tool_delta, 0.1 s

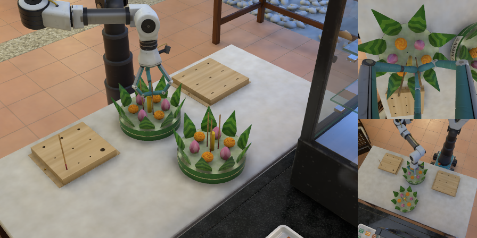R -105 942 1308, 2 100 -10, 21 -10 -97, 1, tips 0 -6 167, 8 4 167, -6 4 167. Base. Camera 1056, -1 62 78, 100 1 0

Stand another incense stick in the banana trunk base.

R500500501500500500504t500497500i502501500m498501500 B500500500
